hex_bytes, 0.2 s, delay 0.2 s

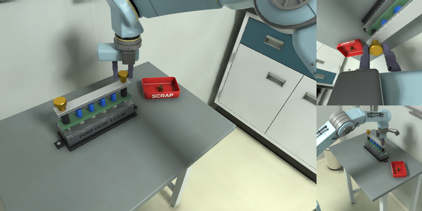R -53 375 511, 0 100 0, -99 0 -14, 28. Camera 527, 6 69 72, 100 -8 0

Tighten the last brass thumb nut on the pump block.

809807800801801988BE2
